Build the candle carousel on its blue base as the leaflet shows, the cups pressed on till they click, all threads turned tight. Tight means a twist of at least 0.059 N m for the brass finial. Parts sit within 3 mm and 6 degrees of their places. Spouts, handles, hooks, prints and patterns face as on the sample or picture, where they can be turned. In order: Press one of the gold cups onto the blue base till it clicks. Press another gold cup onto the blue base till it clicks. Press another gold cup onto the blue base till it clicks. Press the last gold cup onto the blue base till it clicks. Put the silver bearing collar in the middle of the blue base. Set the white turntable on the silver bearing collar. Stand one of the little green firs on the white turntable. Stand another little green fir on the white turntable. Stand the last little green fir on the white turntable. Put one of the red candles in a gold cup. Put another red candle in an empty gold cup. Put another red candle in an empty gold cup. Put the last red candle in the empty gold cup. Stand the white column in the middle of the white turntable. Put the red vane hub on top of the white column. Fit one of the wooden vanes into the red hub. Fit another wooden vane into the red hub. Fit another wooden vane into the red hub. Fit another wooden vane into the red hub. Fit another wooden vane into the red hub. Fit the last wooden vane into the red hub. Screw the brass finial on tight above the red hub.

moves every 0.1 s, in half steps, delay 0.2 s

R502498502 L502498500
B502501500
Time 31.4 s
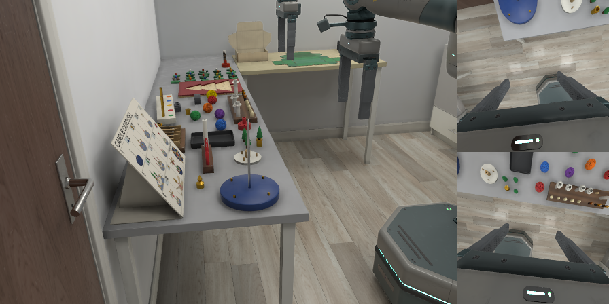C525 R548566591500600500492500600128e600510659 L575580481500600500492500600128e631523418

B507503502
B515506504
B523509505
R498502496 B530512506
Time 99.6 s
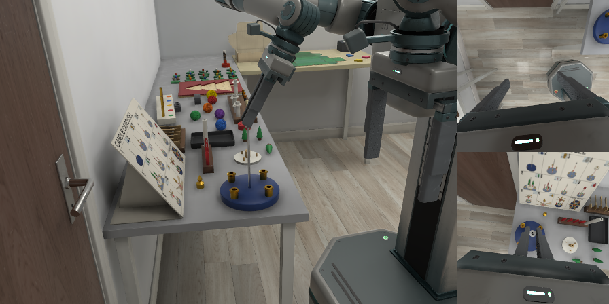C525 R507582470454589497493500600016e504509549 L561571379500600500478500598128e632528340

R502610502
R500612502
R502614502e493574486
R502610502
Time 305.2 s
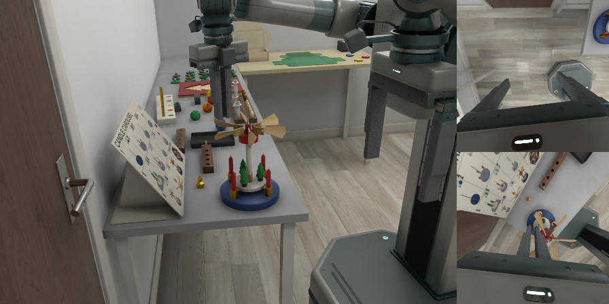C525 R492578471501600502584499554010e502518554 L561571379500600500478500598128e631529340

R442530507498454500500
R444530507498454500500
R446530507500454502524
R454534510500454502500
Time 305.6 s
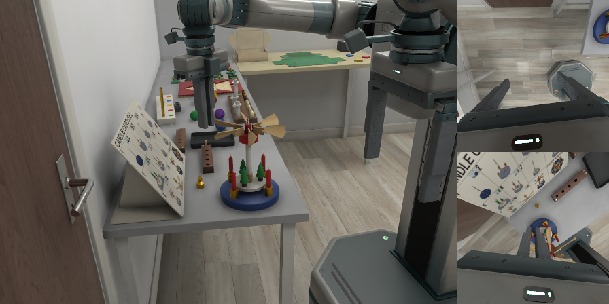C525 R482584471501600501567499574010e501523554 L560571379500600500478500598128e632529340

R463538514500452502500
R475544517498452500500
R485550521498454500500
R495554524498454500500
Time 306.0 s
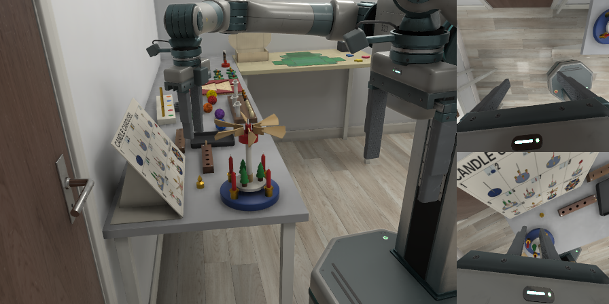C525 R474590473500600501544499590034e501527553 L561571379500600500478500598128e632529340

R501556526500454500500
R505558528500454500500
R507558528500454500500
R507560528498454500500e497530526
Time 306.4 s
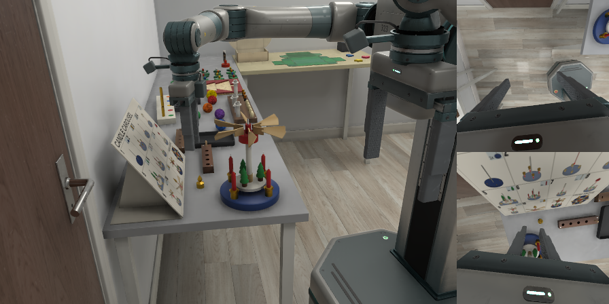C525 R473600477500600501517499598034e500533557 L560571379500600500478500598128e632529340

R507560528498454500500
R507558528498456500500
R507556528500456500500
R507548522500462500500
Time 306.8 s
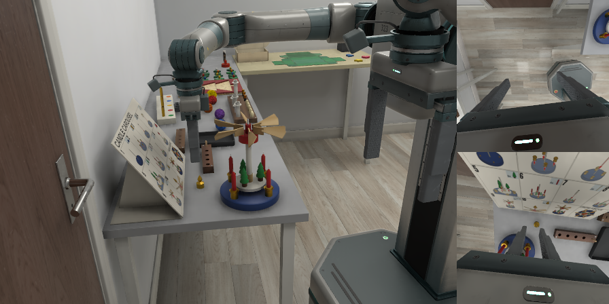C525 R474610481500600500490500599034e500538562 L560571379500600500478500598128e632529340

R505538516500470500500
R505532512
R502528508
R502520504
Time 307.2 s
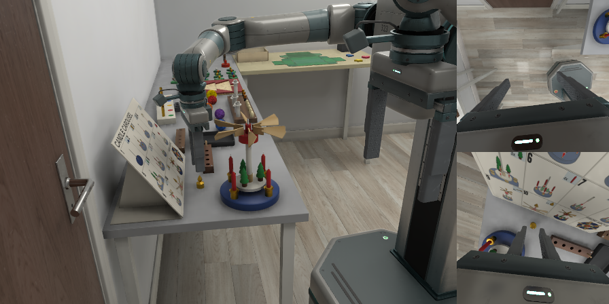C525 R475618484500600500469500595034e500543565 L560571379500600500478500598128e632529340

hold
hold
hold
hold
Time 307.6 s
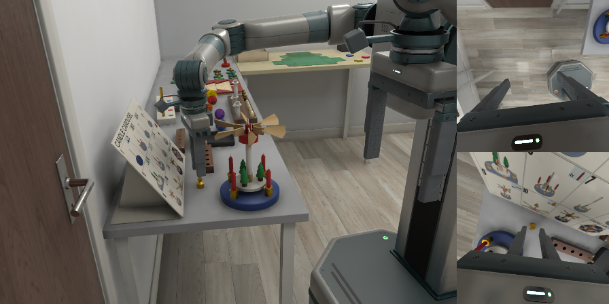C525 R475622485500600500467500595034e500545566 L560571379500600500478500598128e632529340

R500514500
R500530500500498502500
R500544500
R500546500
R500542500
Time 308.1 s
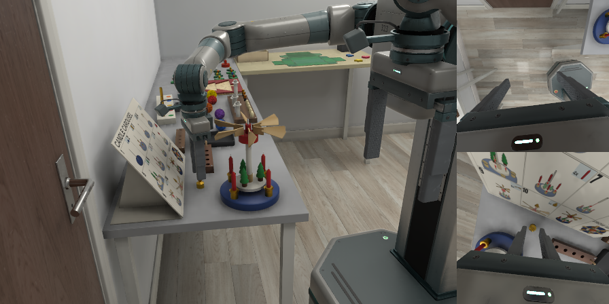C525 R475625484500600500467500594034e500546565 L561571379500600500478500598128e632529340

R502532502
R502518502
hold
R500502502
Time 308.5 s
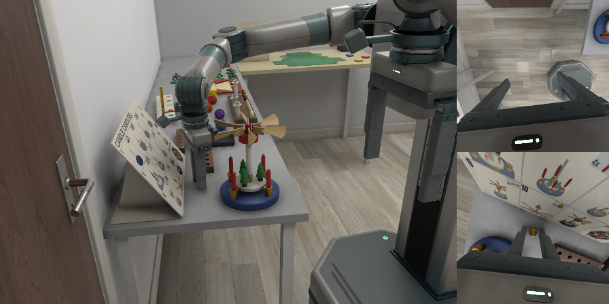C525 R475632484500600500467499594034e501550564 L560571379500600500478500598128e632529340

R500500502498500500495
hold
R502498502500500500495
R502498502500500500495
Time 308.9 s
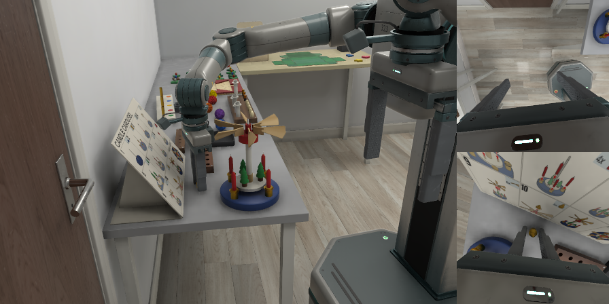C525 R475633484500600500467500594029e501551564 L561571379500600500478500598128e632529340

R502498502500500500495
R500498502500500500495
R500498502500500500495
hold
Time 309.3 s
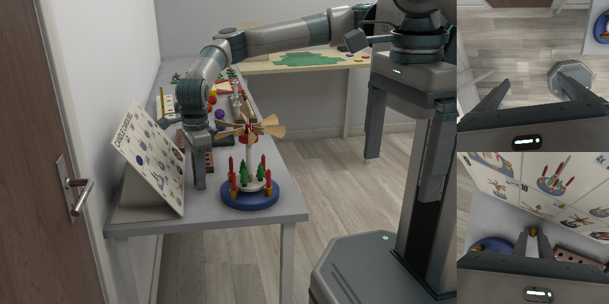C525 R475633484500600500467500594021e501551565 L561571379500600500478500598128e632529340

R502498502
R502498502500500500495
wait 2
R502474498500496500500
R500448492500492500500
R499414480500480500500
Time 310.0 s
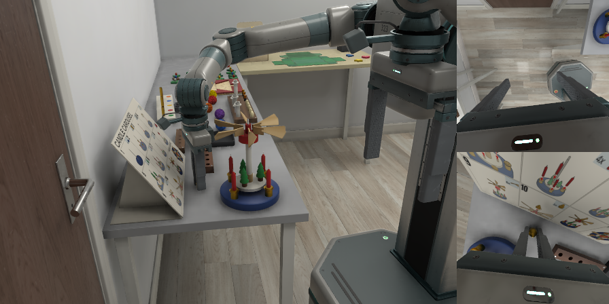C525 R475633484500600500467500594021e501551564 L560571379500600500478500598128e632529340

R499392470500468500500
R498376462500458500500
R498370458500454500500
R502370458500454500500
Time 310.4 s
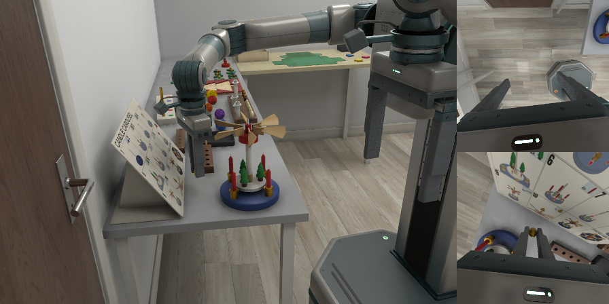C525 R474619480500600500455500589021e500545562 L560571379500600500478500598128e632529340

R510372457500454500500
R532382458500454500500
R556394457500452500500
R580406458500452500500
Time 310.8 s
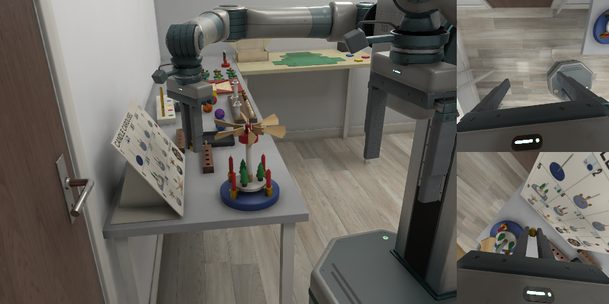C525 R475597473500600500432500573021e500533555 L560571379500600500478500598128e632529340

R594412459500454500500
R600418463500454500500
R603426473500454500500
R598448501500456498500
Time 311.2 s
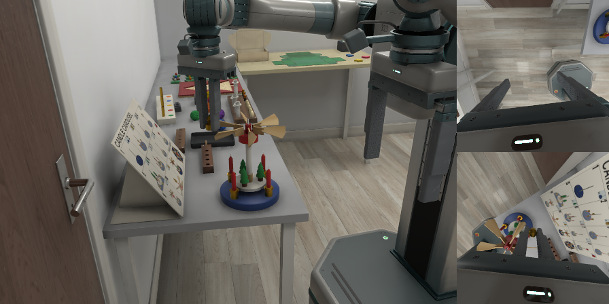C525 R488581465499600500414499552021e502523550 L561571379500600500478500598128e632529340

R588474532500458498500
R566496547500466498500
R546508546500474498500
R526514531e495510524
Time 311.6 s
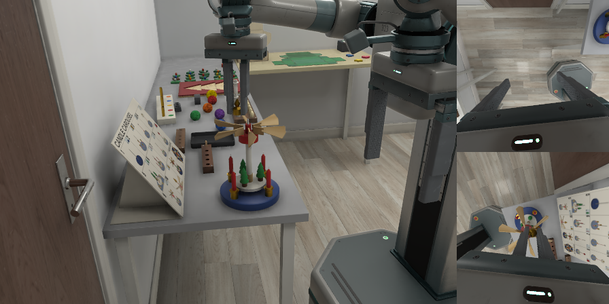C525 R504573465499600500404499528021e503518549 L561571379500600500478500598128e631529340

R513514515e497508514
R506512506e498506506
R504508504
R502506504
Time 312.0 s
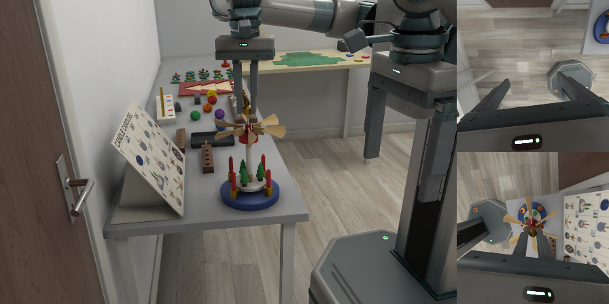C525 R508575470500600500402500519021e502519554 L560571379500600500478500598128e631529340

hold
hold
hold
R502502504498498500500
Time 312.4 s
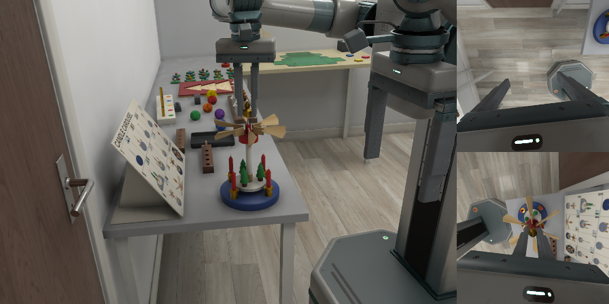C525 R508577470500600500402500520021e502519554 L560571379500600500478500598128e632529340

R504504506
R504508506
R502510504
R502512502
R502512502
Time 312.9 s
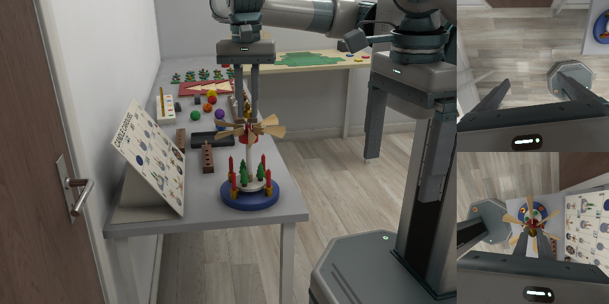C525 R509578470500600499402500519021e502520555 L560571379500600500478500598128e632529340

R502508502
hold
hold
hold
